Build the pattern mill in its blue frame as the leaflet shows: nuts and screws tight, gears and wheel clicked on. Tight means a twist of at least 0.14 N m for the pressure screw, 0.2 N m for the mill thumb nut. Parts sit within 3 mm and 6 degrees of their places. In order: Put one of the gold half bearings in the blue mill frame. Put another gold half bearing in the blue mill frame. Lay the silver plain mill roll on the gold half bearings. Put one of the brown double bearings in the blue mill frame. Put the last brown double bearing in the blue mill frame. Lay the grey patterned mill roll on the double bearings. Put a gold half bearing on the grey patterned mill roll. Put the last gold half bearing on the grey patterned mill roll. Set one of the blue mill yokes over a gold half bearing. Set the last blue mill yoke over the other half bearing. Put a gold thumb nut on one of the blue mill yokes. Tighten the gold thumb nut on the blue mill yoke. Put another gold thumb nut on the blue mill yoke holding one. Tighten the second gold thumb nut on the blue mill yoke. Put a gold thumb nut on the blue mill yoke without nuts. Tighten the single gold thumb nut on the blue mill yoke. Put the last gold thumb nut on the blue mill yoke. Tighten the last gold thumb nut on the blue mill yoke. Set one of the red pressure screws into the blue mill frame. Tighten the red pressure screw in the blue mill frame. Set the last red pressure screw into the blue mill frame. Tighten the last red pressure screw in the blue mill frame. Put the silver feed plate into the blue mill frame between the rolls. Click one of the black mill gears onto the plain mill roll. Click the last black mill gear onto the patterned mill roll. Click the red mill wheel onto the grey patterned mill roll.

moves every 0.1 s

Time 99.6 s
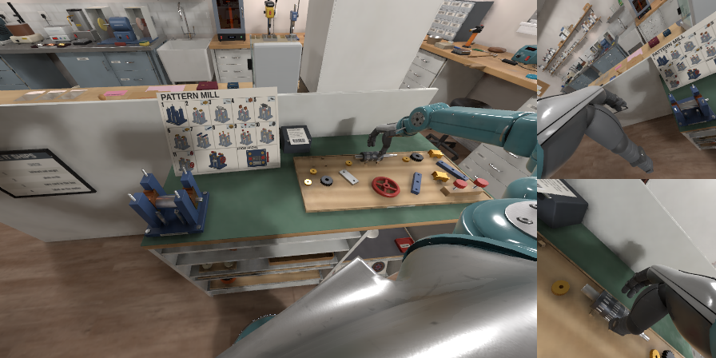C547 R607613390500600500494500600052t515513624i523580625m507581625e616540298 L406514275500600500550500413096t515512623i521394624m504394625e379512214 E470548

R500521499500499500500
R500518500
R500513500
R500509500
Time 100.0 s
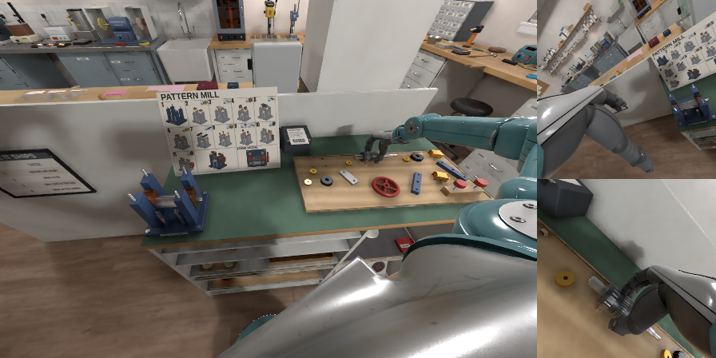C547 R607620390500600500493500600052t515513624i523580625m507581625e614542300 L406514275500600500550500413096t515512623i521394624m504394625e379512214 E470548

R500504500
hold
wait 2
Rt500506500i500495500m500495500
Rt500511500i500489500m500489500
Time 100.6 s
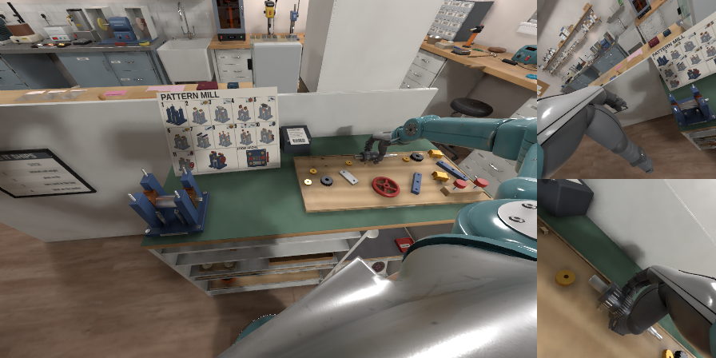C547 R607621390500600500493500600050t515515625i523579625m507579625e614542301 L406514275500600500550500413096t515512623i521394624m504394625e379512214 E470548

Rt500512500i500488500m500488500
Rt500511500i500495500m500488500
Rt501507498m500497498
R500501499t502523493i499490497m499490495
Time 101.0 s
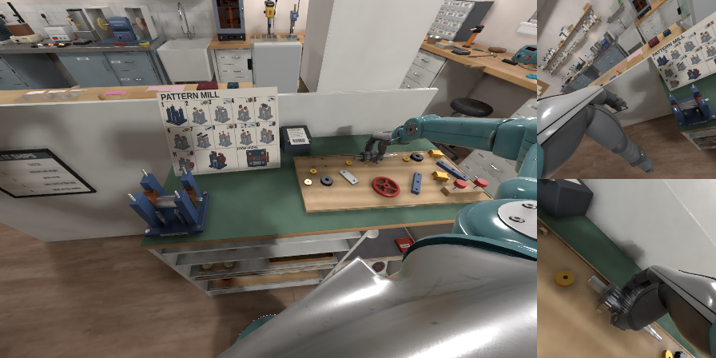C547 R607620390500600500493500600038t515520625i524573626m507573626e614542301 L406514275500600500550500413096t515512623i521394624m504394625e379512214 E470548

Rt504537485i498481494m499483492
Rt504540484i498479494m499480492
Rt504540484i498478494m499479492
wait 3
R500490500
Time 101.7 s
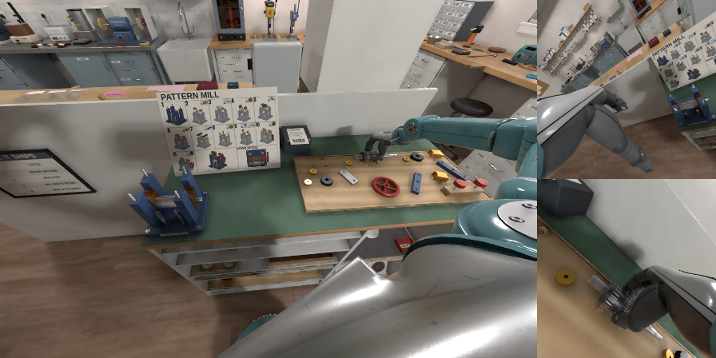C547 R607621390500600500493500600035t515523624i524572625m507573625e614542301 L406514275500600500550500413096t515512623i521394624m504394625e379512214 E470548

R499477500
R495456500
R488438496
R471441490e511492482 Le500499500
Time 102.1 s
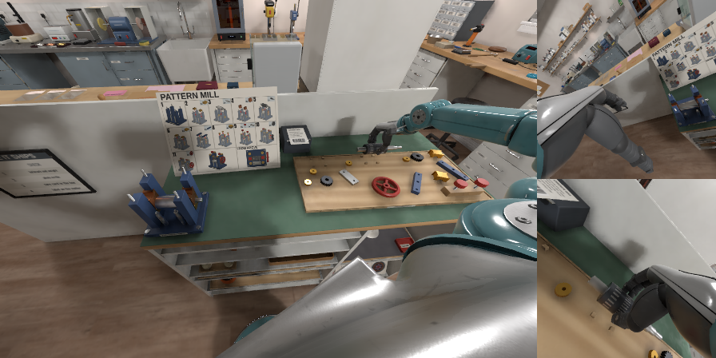C548 R605607389500600500493500600035t515522624i524572625m507572625e617538296 L406514275500600500550500413096t515512623i521394624m504394625e379512213 E470548

R453455484
R440471480
R436481477
R434486476500499501500
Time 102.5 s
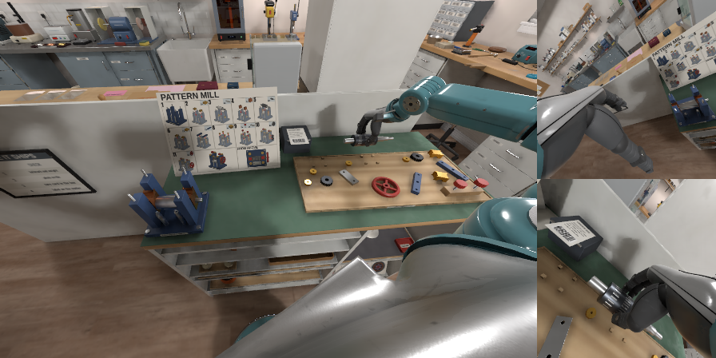C548 R583594381501600500493500600035t515522624i524572625m507572625e619537292 L406514275500600500550500413096t515512623i521394624m504394625e379512213 E470548

R433487477
R434487477
R434486477t505541483i497478493
R434487476
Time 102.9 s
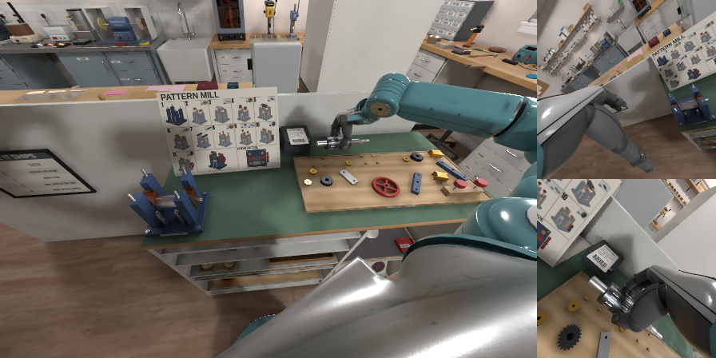C548 R556590371500600500492500600035t515522624i524572625m507572625e615538300 L406514275500600500550500413096t515512623i521394624m504394625e379512213 E470548

R434487476
R435487477e467502537
R435486477
R435486477500499500500
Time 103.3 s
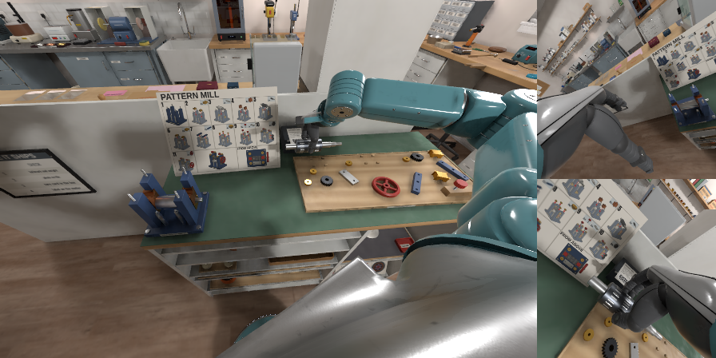C548 R528585362500600500492500600035t515522624i524572625m506572625e601540315 L406514275500600500550500413096t515512623i521394624m504394625e379512213 E470548

R435487476
R435487476
R435486476
R435487476e434495522
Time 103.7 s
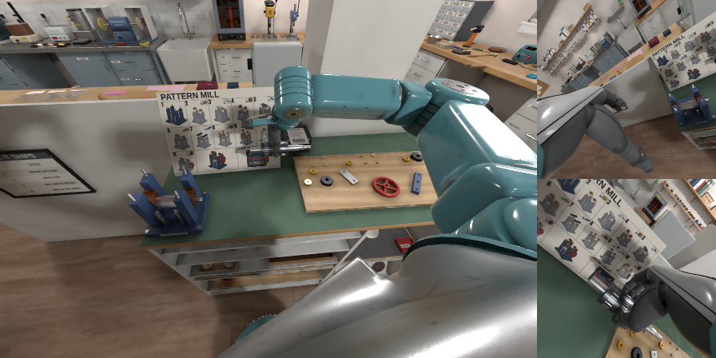C548 R501581352500600500492500600035t515522624i524572625m506572625e577540329 L406514275500600500550500413096t515512623i521394624m504394625e379512213 E470548

R435487476e431493515
R434488476e430493508
R434490476e431487501
R435492476500499500500e432483494
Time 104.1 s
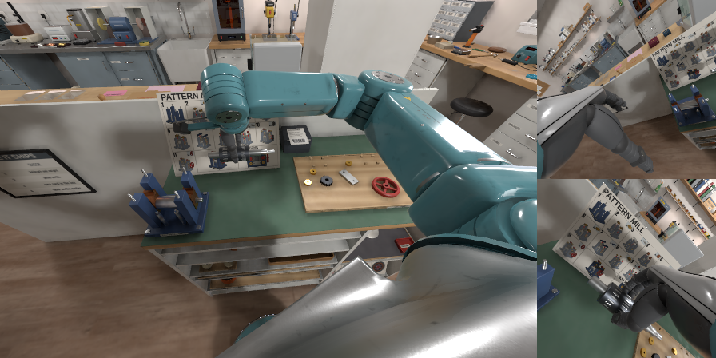C548 R474578342500600500492500600035t515522624i524572625m506572625e547537333 L406514275500600500550500413096t515512623i521394624m504394625e379512213 E470548

R435494476e435486488
R434495476e434493481
R435497476e438498476
R438500477e442499471
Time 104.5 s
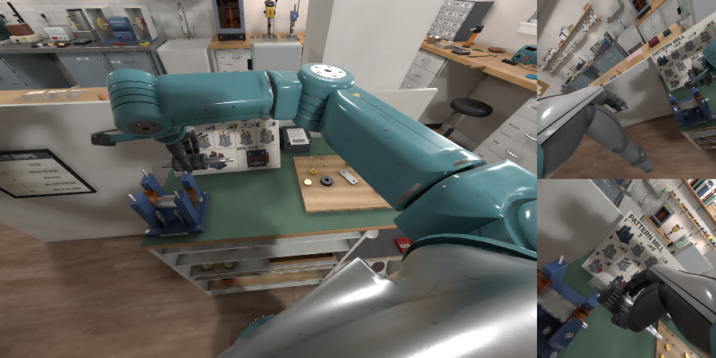C548 R446577332501600499491501600035t515522624i524572625m506572625e519534325 L406514275500600500550500413096t515512623i521394624m504394625e379512214 E470548

R444504480e450501469
R460508486e465504475
R477513491e479507484
R490512497e491507493
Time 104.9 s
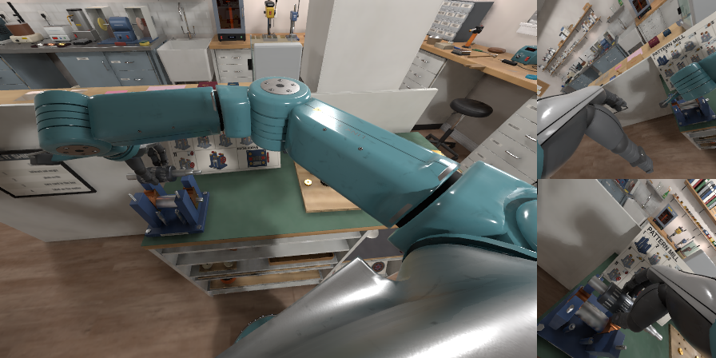C547 R429582326501600500491500600035t515522624i524572625m506572625e503536315 L406514275500600500550500413096t515512623i521394624m504394625e379512214 E470548

R496508500e498505498
R499503500e501502500
Re502500501
hold
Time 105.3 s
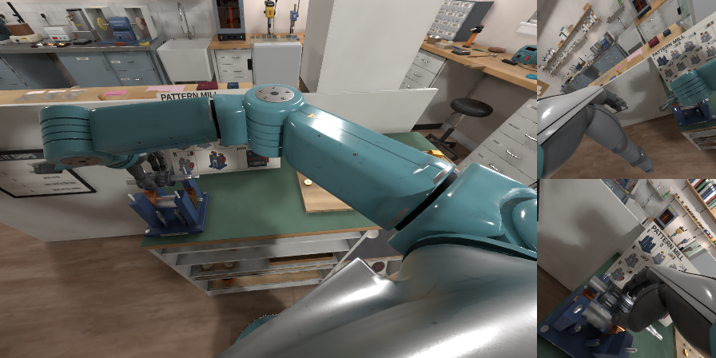C548 R427585326500600500491500600035t515522624i524572625m506572625e502538314 L406514275500600500550500413096t515512623i521394624m504394625e379512214 E470548

hold
hold
R501496500
hold
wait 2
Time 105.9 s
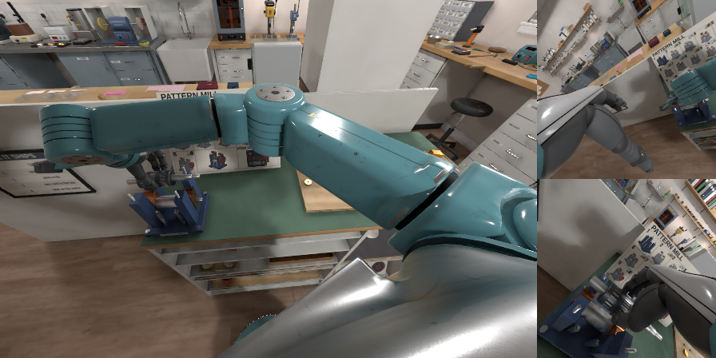C548 R428585326500600500491500600035t515522624i524572625m506572625e502538314 L406514275500600500550500413096t515512623i521394624m504394625e379512214 E470548

R500502499
R501508499
R501512499
R501512500
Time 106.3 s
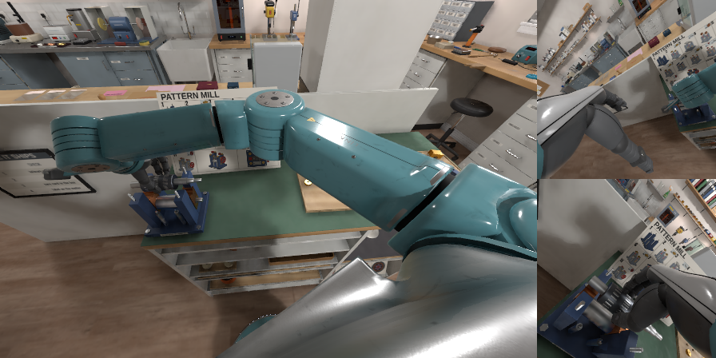C548 R428589326500600500491500600035t515522624i524572625m506572625e502540314 L406514275500600500550500413096t515512623i521394624m504394625e379512214 E470548

R500510499
R500507499
R500502499
Rt506541483
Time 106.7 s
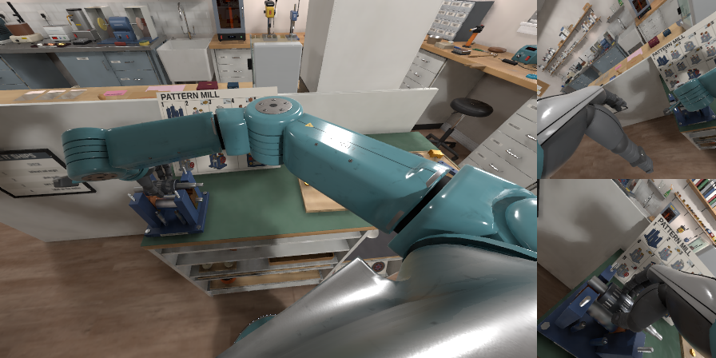C548 R428593326500600500491500600035t515522624i524572625m506572625e502542314 L406514275500600500550500413096t515512623i521394624m504394625e379512214 E470548

hold
hold
hold
hold
R501497500501501500500
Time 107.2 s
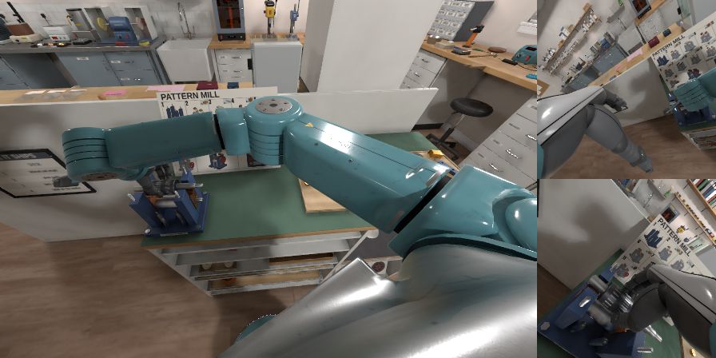C548 R428593326500600500491500600035t516522624i524572625m506572625e502542314 L406514275500600500550500413096t515512623i521394624m504394625e379512214 E470548

R501498500
R501500499
R501501499
R500502499
